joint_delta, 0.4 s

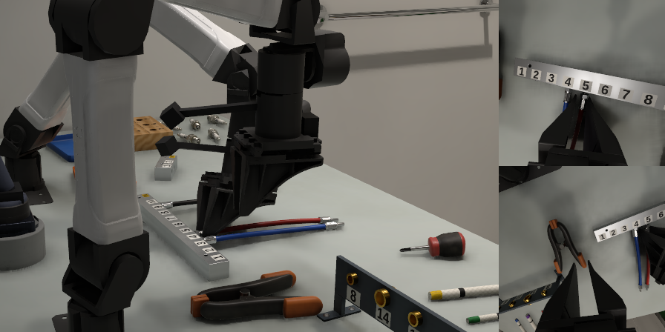R joints 19 -1 106 76 90 23, 267 -210 919, -2 0 -100, 8 100 0, 21. L joints 45 38 83 59 68 49, 273 -45 818, -26 -27 -93, -10 96 -25, 19. Camera -97 -1124 1278, 36 88 -30, 93 -37 2

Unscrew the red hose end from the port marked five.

R500500500500500500501 L424389792110291469482
